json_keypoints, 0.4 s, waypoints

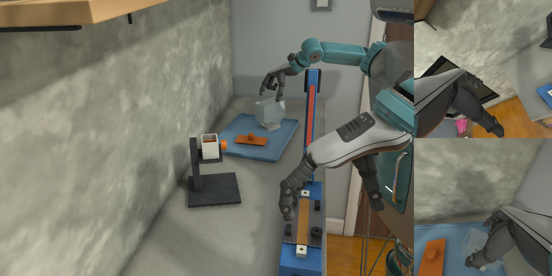R 369 -512 148, 40 27 -88, 53 -85 -2, 55, tips 15 -1 124, 15 94 126, 6 44 74. L 406 375 316, 0 0 -100, -100 0 0, 96, tips 15 12 123, 21 -106 124, 4 -106 125. Base. Camera 543 755 619, 5 -89 -45, -100 -2 -7
{"right": {"points": [321.4, -544.0, 253.3, 349.4, -479.9, 148.9, 389.2, -543.3, 147.4], "thumb": [14.7, -1.2, 124.4], "index": [15.2, 93.7, 125.8], "middle": [6.3, 43.7, 74.1]}, "left": {"points": [406.1, 375.1, 436.1, 348.2, 374.9, 316.1, 464.2, 374.9, 316.1], "thumb": [15.2, 12.0, 123.1], "index": [21.2, -105.7, 124.2], "middle": [4.1, -106.2, 125.3]}, "base": [0.0, 0.0, 0.000]}

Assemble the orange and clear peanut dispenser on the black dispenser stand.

{"right": {"points": [310.7, -562.2, 249.3, 340.9, -498.2, 145.4, 381.8, -560.8, 145.7], "thumb": [14.8, -1.1, 124.4], "index": [15.3, 93.9, 125.8], "middle": [6.3, 43.9, 73.9]}, "left": {"points": [406.5, 374.9, 435.9, 348.5, 374.9, 315.9, 464.5, 374.9, 315.9]}}
